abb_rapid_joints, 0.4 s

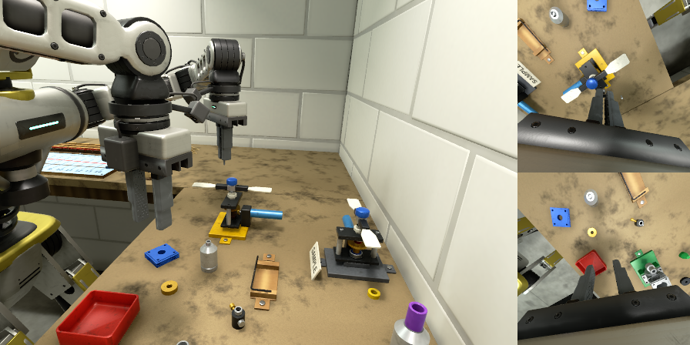R joints 140 42 -127 110 -56 80 -13, 393 -188 1020, 0 0 -100, 91 -41 0, 32. L joints 106 28 -85 92 104 -103 104, 444 102 1028, -1 2 -100, -63 78 2, 5. Torso joints 346. Base. Camera 553 -536 1210, -5 94 -33, 100 6 3
T_ROB_R: MoveAbsJ [139.6,41.6,-126.7,110.0,-56.4,79.9,-12.6], vmax, fine, tool0;
T_ROB_R: g_MoveTo 32.0;
T_ROB_L: MoveAbsJ [105.6,28.4,-85.1,91.9,104.3,-102.6,104.3], vmax, fine, tool0;
T_ROB_L: g_MoveTo 5.5;
Set_torso [345.7];
Set_base [0.0,0.0,0.0];

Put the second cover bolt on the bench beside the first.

T_ROB_L: MoveAbsJ [106.1,34.6,-85.4,96.5,105.4,-102.7,64.5], vmax, fine, tool0;
T_ROB_L: g_MoveTo 0.2;
